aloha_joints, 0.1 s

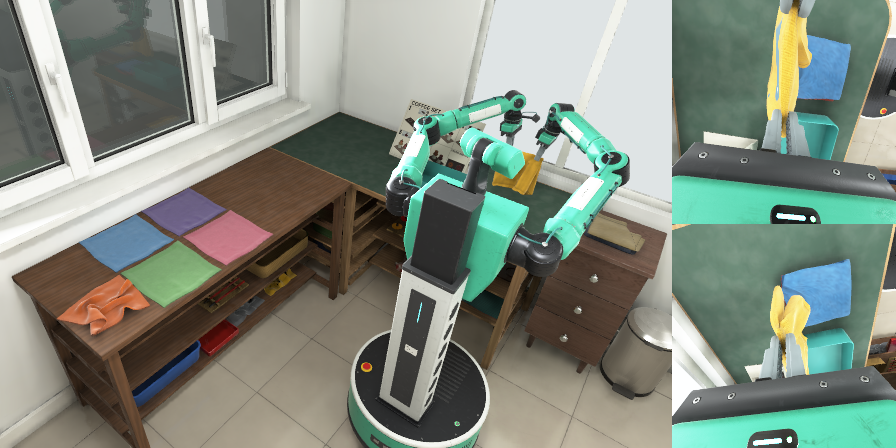R joints 117 13 -107 61 -57 88 -42, 706 -40 1044, 2 14 -99, -100 5 -2, 6. L joints 102 19 -77 64 100 -103 -43, 701 81 1042, 0 -16 -99, -100 4 0, 7. Torso joints 480. Base. Camera -1239 -369 1963, 67 45 -60, 59 -80 5
[1.779, 0.324, -1.347, 1.124, 1.741, -1.790, -0.749, 0.07, 2.046, 0.220, -1.863, 1.061, -1.003, 1.530, -0.734, 0.06, 0.480, 0.000, 0.000, 0.000]

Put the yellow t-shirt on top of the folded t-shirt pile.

[1.777, 0.287, -1.373, 1.023, 1.720, -1.763, -0.824, 0.07, 2.013, 0.183, -1.871, 0.967, -1.016, 1.525, -0.777, 0.04, 0.481, 0.000, 0.000, 0.000]
